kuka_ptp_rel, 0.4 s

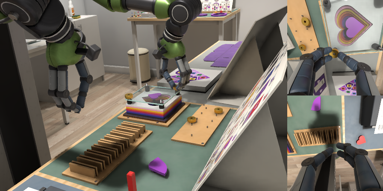R joints 5 -9 106 40 -98 91, 407 -176 172, 0 0 -100, -1 -100 0, 7, tips 0 -13 145, 12 11 146, -12 11 146. L joints -1 7 74 -9 -114 -15, 452 230 79, 10 -1 -99, -96 26 -10, 13, tips 0 15 144, 12 -16 147, -12 -14 146. Torso joints 827. Base. Camera 850 -637 414, -48 80 -36, 87 49 -8

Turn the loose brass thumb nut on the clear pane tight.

R: GRIP(6.7)
L: PTP_REL {A1 -1.81, A2 1.50, A3 -2.48, A4 -7.27, A5 0.50, A6 -12.14}
L: GRIP(0.4)
